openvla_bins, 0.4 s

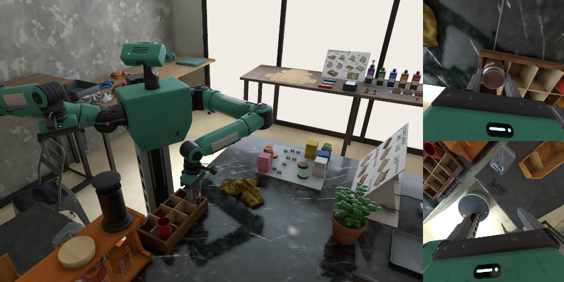R -497 36 1005, 3 87 49, -87 26 -41, 110. L -71 221 1202, 2 87 49, -51 43 -74, 49. Base. Camera 863, -3 -87 -49

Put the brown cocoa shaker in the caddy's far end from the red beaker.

128 128 128 128 128 128 255 128 129 128 128 128 129 149 128 128 128
